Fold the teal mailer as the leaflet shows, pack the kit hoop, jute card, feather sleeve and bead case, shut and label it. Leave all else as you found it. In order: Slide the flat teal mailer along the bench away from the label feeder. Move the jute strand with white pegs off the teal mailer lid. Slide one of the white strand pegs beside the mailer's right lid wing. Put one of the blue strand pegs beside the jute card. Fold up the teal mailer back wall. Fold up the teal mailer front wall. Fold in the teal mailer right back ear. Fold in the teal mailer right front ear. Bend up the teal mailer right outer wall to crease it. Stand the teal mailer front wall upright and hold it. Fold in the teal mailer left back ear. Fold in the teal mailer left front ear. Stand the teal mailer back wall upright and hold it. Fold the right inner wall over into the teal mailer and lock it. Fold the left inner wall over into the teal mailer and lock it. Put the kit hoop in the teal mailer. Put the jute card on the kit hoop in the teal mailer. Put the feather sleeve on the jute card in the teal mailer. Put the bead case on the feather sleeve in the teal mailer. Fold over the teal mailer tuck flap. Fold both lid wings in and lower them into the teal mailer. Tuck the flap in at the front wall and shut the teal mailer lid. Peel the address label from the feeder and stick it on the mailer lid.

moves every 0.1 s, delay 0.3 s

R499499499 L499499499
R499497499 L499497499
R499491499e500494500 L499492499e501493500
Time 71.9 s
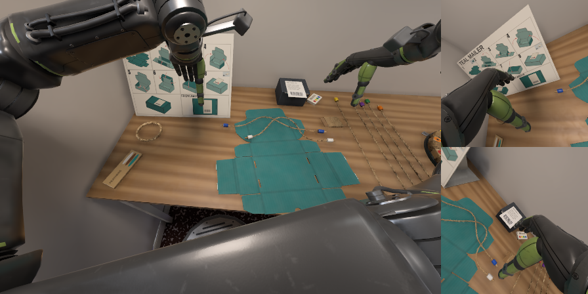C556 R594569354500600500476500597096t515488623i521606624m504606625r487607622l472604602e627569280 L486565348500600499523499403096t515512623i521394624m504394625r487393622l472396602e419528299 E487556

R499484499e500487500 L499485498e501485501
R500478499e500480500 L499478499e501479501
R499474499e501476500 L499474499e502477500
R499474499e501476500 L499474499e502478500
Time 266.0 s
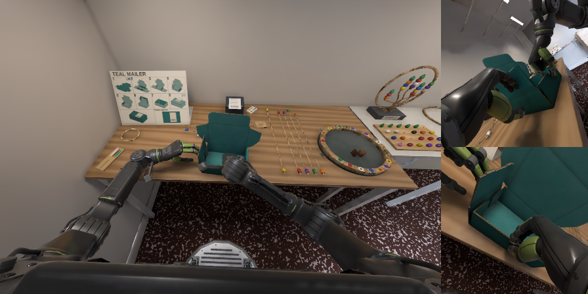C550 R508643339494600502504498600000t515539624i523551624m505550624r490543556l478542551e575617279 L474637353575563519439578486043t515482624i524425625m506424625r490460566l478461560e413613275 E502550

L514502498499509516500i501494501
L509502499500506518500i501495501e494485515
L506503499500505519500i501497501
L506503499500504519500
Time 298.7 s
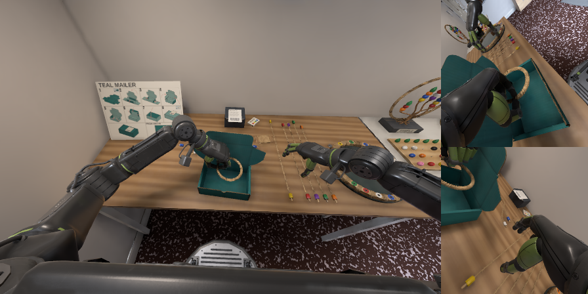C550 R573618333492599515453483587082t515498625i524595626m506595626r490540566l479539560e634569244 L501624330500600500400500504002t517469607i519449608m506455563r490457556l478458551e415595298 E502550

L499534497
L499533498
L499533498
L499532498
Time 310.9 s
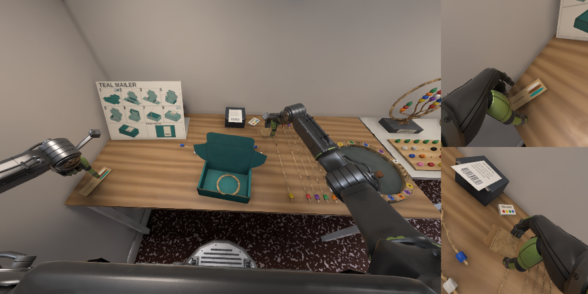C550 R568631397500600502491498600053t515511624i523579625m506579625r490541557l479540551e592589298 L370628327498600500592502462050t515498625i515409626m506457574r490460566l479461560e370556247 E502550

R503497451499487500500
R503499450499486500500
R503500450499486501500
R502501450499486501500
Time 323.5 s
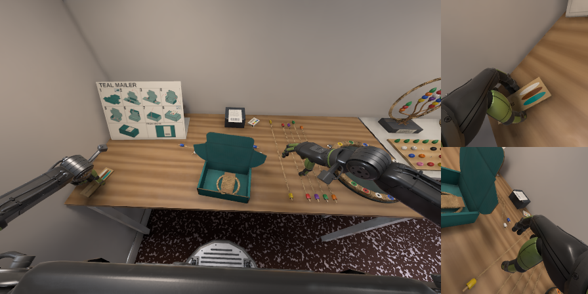C550 R572617333492598515453483587072t514503624i524590625m506590625r490540566l478539559e634572245 L361651329498600501594502467047t515490624i524429626m507428625r490460566l479461559e374576249 E502550

Li499508499r500500497l501500497
Lr500500497l500500498
Lr500500497l500500498
Lr500500497l500500498
L500498499
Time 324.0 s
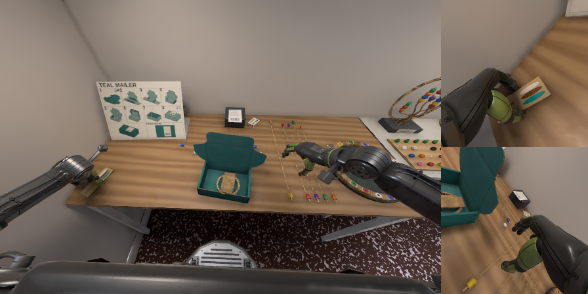C550 R572617333492598515453483587072t514503624i524590625m506590625r490540566l478539559e634572245 L361651329498600501594502467045t515488624i524429626m506429625r490460561l479461556e374576249 E502550

L500487499m500506499r500499498l500499498
L500474499
L500461499
L501453499r499499499l500499499
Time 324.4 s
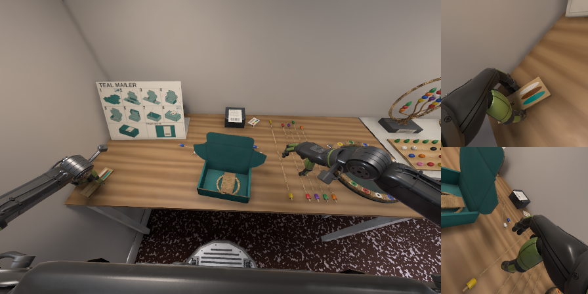C550 R572617333492598515453483587072t514503624i524590625m506590625r490540566l478539559e634572245 L361651329498600500594502467045t515489624i524429626m506429625r490460558l479460553e373575249 E502550

L507451499500503500500
L516457500499507500500
L529472503499512500500r500499499
L540487506500516500500
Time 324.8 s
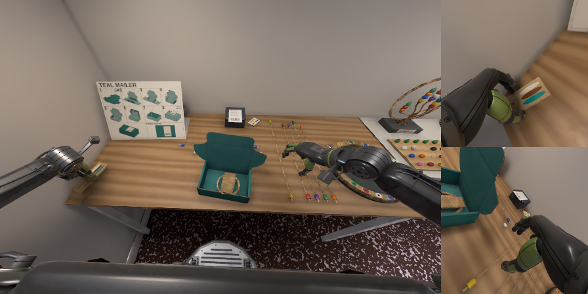C550 R572617333492598515453483587072t514503624i524590625m506590625r490540566l478539559e634572245 L361634329498600501594502467045t515489624i524429626m506429626r490459557l478459552e370560248 E502550

L545497506500519500500
L546499506500519500500
L546499506500519500500
L546499506500519500500
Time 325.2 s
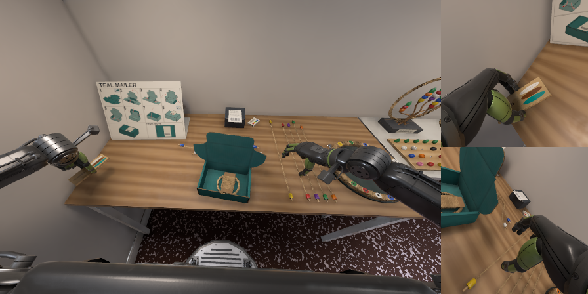C550 R572617333492598515453483587072t514503624i524590625m506590625r490540566l478539559e634572245 L375624331498600501586502449045t515489624i524429626m506429626r490458556l478459551e370558248 E502550

L546499507500519500500
L546499507500519499500
L545499506500520499500
L545499506500520500500
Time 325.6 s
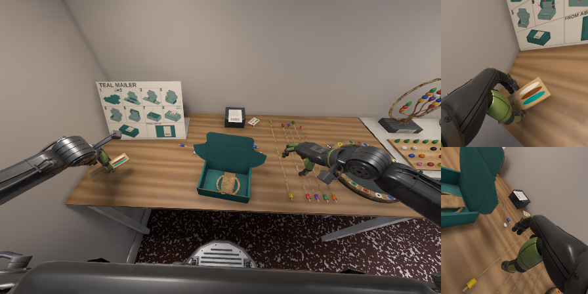C550 R572617333492598515453483587072t514503624i524590625m506590625r490540566l478539559e634572245 L394624334498600501568502427045t515489624i524429626m506429626r490458556l478459551e372570251 E502550

L545499506500519500500e512521518
L546499506500519500500
L547499505500519500500
L548499503500519500500
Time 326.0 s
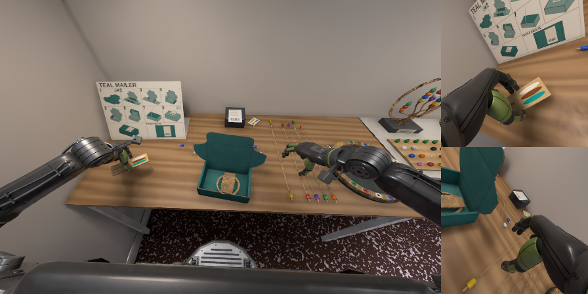C550 R572617333492598515453483587072t514503624i524590625m506590625r490540566l478539559e634572245 L414624338499600501544501410045t515489624i524429626m506429626r490458556l478459551e376580257 E502550

L548499501500518500500
L548500499500517500500
L549500496500516499500
L549499493500515499500
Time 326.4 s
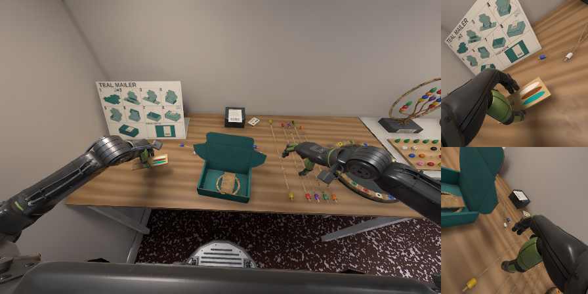C550 R572617333492598515453483587072t514503624i524590625m506590625r490540566l478539559e634572245 L432624340499600501521501402045t515489624i524429626m506429626r490458556l478459551e381587264 E502550

L548498490500514500500
L548499489500513500500e525513521
L547500487500512500500e526512520
L547499486500511499500e528513519
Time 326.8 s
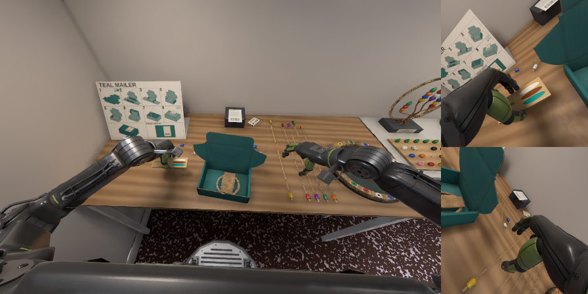C550 R572617333492598515453483587072t514503624i524590625m506590625r490540566l478539559e634572245 L456624338499600501494501400045t515489624i524429626m506429626r490458556l478459551e393597275 E502550

L547499486500511499500
L546499486500511500500
L546499486500511500500
L546500486500511500500
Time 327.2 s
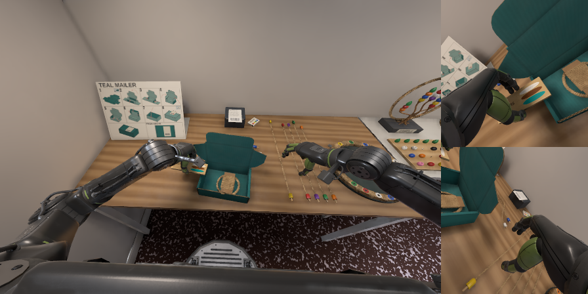C550 R572617333492598515453483587072t514503624i524590625m506590625r490540566l478539559e634572244 L474624334500600501479500402045t515489624i524429626m506429626r490458556l478459551e402601281 E502550

L546500486500511500500
L543499486500511499500
L527499491500507499500
hold
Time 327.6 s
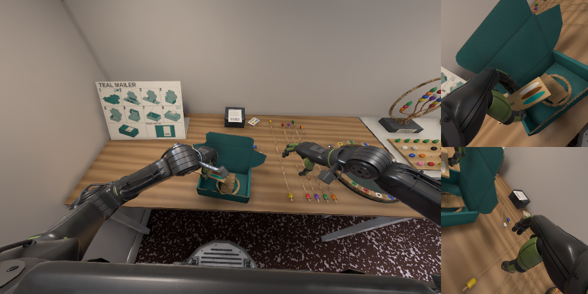C550 R572617333492598515453483587072t514503624i524590625m506590625r490540566l478539559e634572245 L494624329500600500463500407045t515489624i524429626m506429626r490458556l478459551e416606289 E502550

L499499499
hold
L499501499
L501513499500498500500
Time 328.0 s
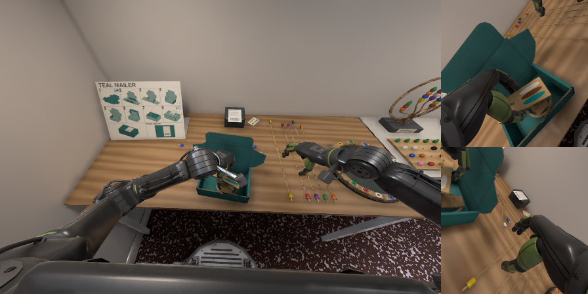C550 R572617333492598515453483587072t514503624i524590625m506590625r490540566l478539559e633572245 L506624325500600500453500411045t515489624i524429626m506429626r490458556l478459551e425607292 E502550

L502526499500497500500e499507491
L503532499500496500500e499508489
L503532500500496500500
L502528499500497500500
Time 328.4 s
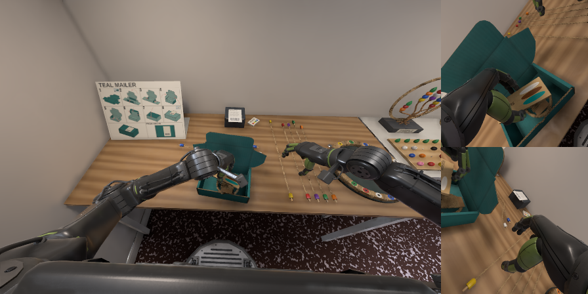C550 R572617333492598515453483587072t514503624i524590625m506590625r490540566l478539559e634572245 L507626325500600500455500411045t515489624i524429626m506429626r490458556l478459551e426608291 E502550

L501523499t500487499m500507498r500499499
L500517499
L499512500
L499507499
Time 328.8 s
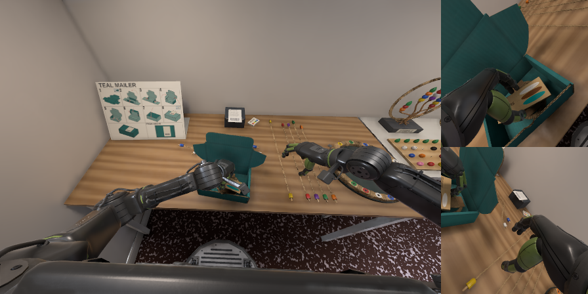C550 R572617333492598515453483587072t514503624i524590625m506590625r490540566l478539559e633572245 L508641325500600500459500409045t515489624i524429626m506429626r490458556l478459551e426613285 E502550

hold
hold
R522498500499503499500t501505500i500496500m500495500 Lt500493499i500503499m500503499
R544498500498506498500 L498498499t500501500i500501500m500501500
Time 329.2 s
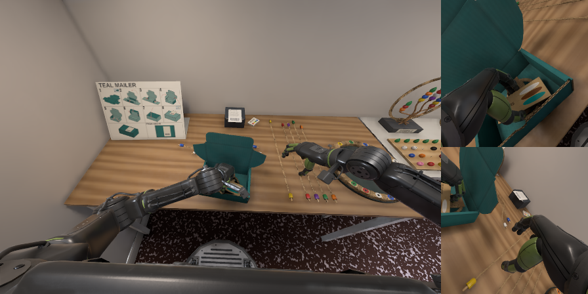C550 R572617333492598515453483587072t514503624i524590625m506590625r490540566l478539559e633572245 L509645325500600500459500409045t515489624i523430626m506429625r490457556l478459551e425613284 E502550

R554497500498508497500i500496500m500496500 L499483498t500502500i500498500m500498500
R553497499498508497500t500504500i500497500m500498500 L499465499t500504500i500495500m500495500
R553496499498508497500t500499500i500499500m500499500 L498455499t500508500i500484500m500484500r500501502l500501502
R553497500498508497500t499500500m500501500 L493456498t500506500i500486500m500486500r500502506l500501504e503487518
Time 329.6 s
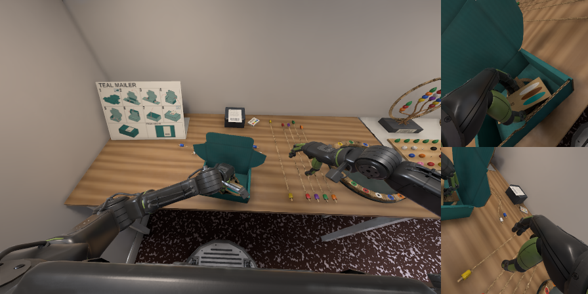C550 R584617333495599514458485590064t515507624i524586625m506586625r490540566l478539559e636557241 L508645325500600500459500409047t514491624i524429625m506429625r490457556l478459551e426613285 E502550

R553497500498508497500m500501500 L479463495501501499500t501500500m500491500r500501504l500501503
R553497500498508497500 L464472493502501499500t501495500i500498500r500503504l501501505
R553496500498508497500 L453482492502502499500r500501505l501501504
R552496499498508497500 L448488492502502499500t500494500i500506500m500506500r500501506l501501504
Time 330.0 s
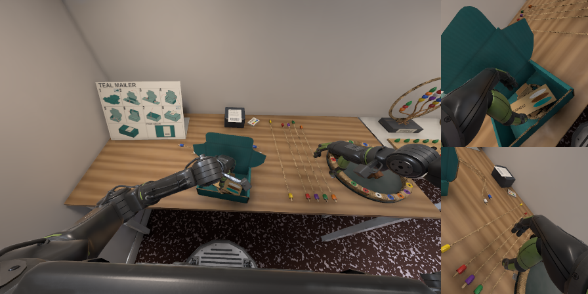C550 R608616334500599511469489594062t515508624i524585625m506585625r490540566l478539559e635538240 L507627325500600500459501409068t514498624i524415626m506415625r490459559l478460554e424608290 E502550

R552496499498507497500t501500500 L447492495502502499500t500488500i500511500m500512500
R553497500497507497500 L447493500503503499500t500488500i500511500m500512500
R554498500497508497500 L447495506503503498500t500489500i500511500m500510500
R550497500498508497500 L448497510503503498500t500496500i500506500
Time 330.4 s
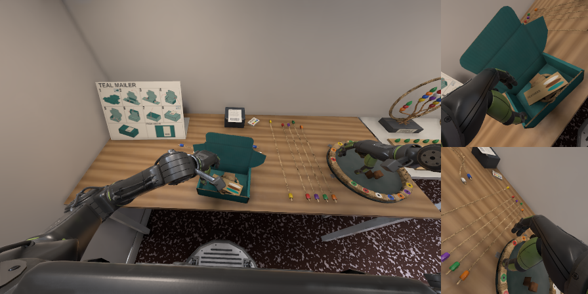C550 R629616334505600509478493597062t514508624i524585625m506586625r490540566l478539559e635536239 L489620322502600503457504410062t515492624i524415626m506415625r490460564l479461558e409605285 E502550

R530497499 L448498513503503498500t500497500i500504500m500503500
R510498499 L448498514503503498500t500497500
L448498514503503498500i500502499m500502499r500500499
L448498514503503498500t500493499i500504499m500504499r500499498l500500498
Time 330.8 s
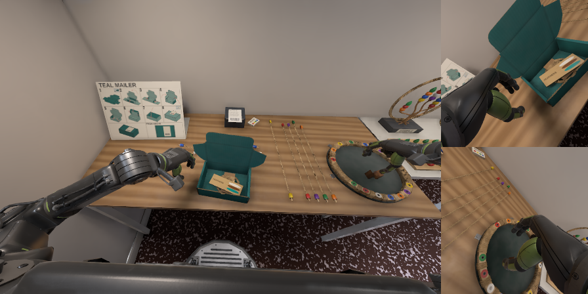C550 R654615334509599504490497599062t515508624i524585625m506586625r490540566l478539559e637544239 L465618325505600508453510412035t515480625i524429626m506429626r490460566l479461559e381587265 E502550

L449498514503502498500t500499500i500499500m499500500r500499500l500500501
L452498514503502498500i500498500m500499500r500500501l500500501
L469497509r500500501
L489498503
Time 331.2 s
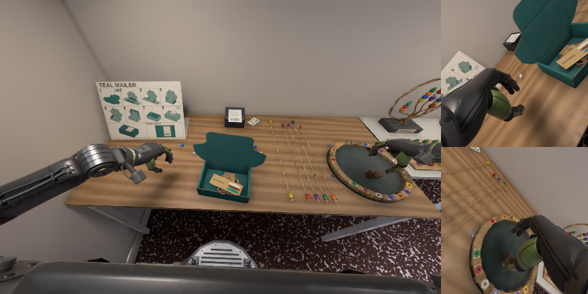C550 R655615334510599504490497599062t515508624i524585625m506586625r490540566l478539559e637544239 L445618331507599512450514415030t515476624i524432625m506431625r490460565l479461559e372570254 E502550

L499500500501500500500
hold
hold
hold
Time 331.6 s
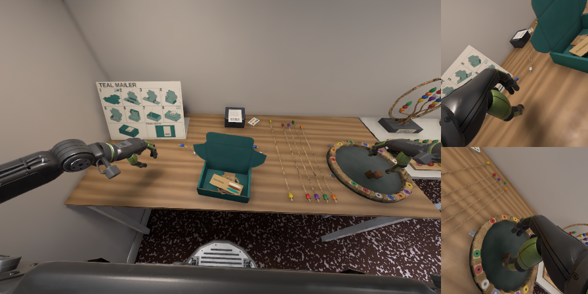C550 R655615334510599504490497599062t515508624i524585625m506586625r490540566l478539559e637544239 L432617335509599514448517416031t515476625i524430625m506430625r490460566l479461560e369557249 E502550

L500499499
R499498500
R498498500
R498498500
hold
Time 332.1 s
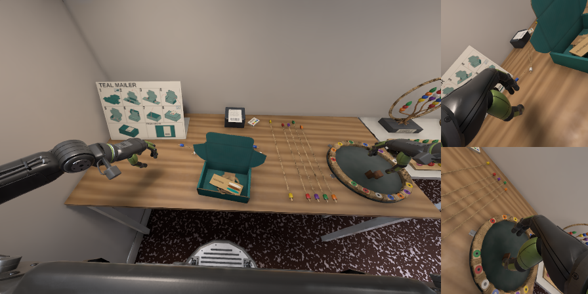C550 R655615334510599504490497599062t515508624i524585625m506586625r490540566l478539559e637544239 L432617335509598515448517416031t515476625i524430625m506430625r490460566l479461560e369557249 E502550

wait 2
B500500503
B501498511
B502496523
B502494535
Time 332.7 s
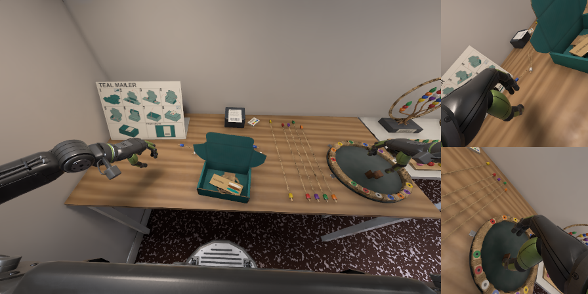C550 R655614334510599504490497599062t515508624i524585625m506586625r490540566l478539559e637544240 L432617335509598515448517416031t515476625i524430625m506430625r490460566l479461560e369557249 E502550

B503492546
B504490556
B505489564
B505488570
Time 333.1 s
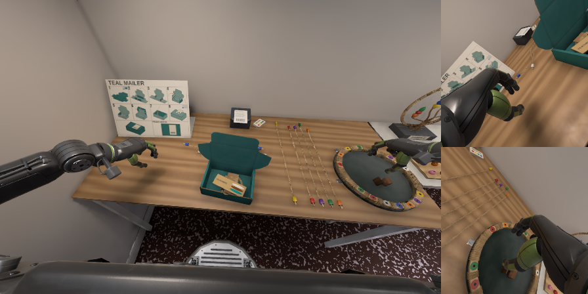C550 R655614334510599504490497599062t515508624i524585625m506586625r490540566l478539559e637544242 L432617335509598515448517416031t515476625i524430625m506430625r490460566l479461560e370557247 E502550

R500499500 B506487575
B506486578
B506487579
B506487577
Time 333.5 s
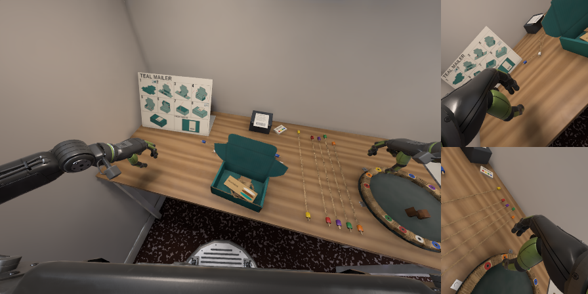C550 R655614334510599504490497599062t515508624i524585625m506586625r490540566l478539559e637545244 L432617335509598515448518416031t515476625i524430625m506430625r490460566l479461560e370557246 E502550

B506487574
B505488569
B505490562
B504491553
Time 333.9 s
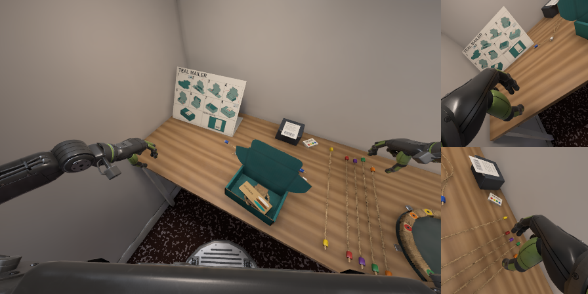C550 R655615335510599504490497599062t515508624i524585625m506586625r490540566l478539559e637545239 L432617335509598515448518416031t515476625i524430625m506430625r490460566l479461560e369557249 E502550

B503493543
B502495532
B501496520
hold
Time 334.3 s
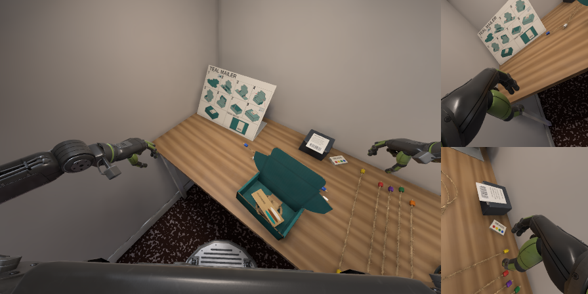C550 R655615334510599504490497599062t515508624i524585625m506586625r490540566l478539559e637545241 L432617335509598515448517416031t515476625i524430625m506430625r490460566l479461560e369557247 E502550

hold
hold
hold
hold
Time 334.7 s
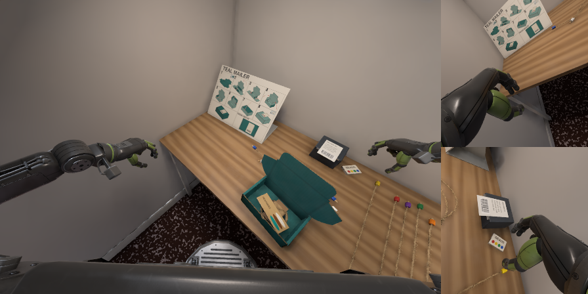C550 R655615334510599504490497599062t515508624i524585625m506586625r490540566l478539559e637545239 L432617335509598515448517416031t515476625i524430625m506430625r490460566l479461560e369557249 E502550

hold
R506512515
R512526530e495578524
R514539532500501500500
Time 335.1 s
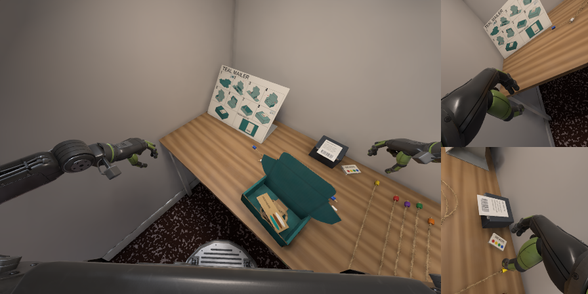C550 R655614334510599504490497599062t515508624i524585625m506586625r490540566l478539559e637545239 L432617335509598515448517416031t515476625i524430625m506430625r490460566l479461560e369557249 E502550

R510540530
R505545518
R500545507
R499538500
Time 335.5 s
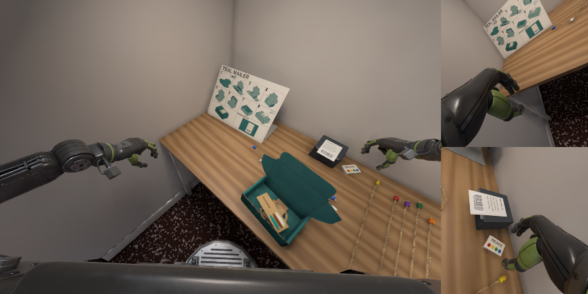C550 R659624344509599504491497600062t515508624i524585625m506586625r490540566l478539559e634568248 L432617335509598515448517416031t515476625i524430625m506430625r490460566l479461560e369557249 E502550

R500528499
R500523499
R500520500500500500500
R499513499
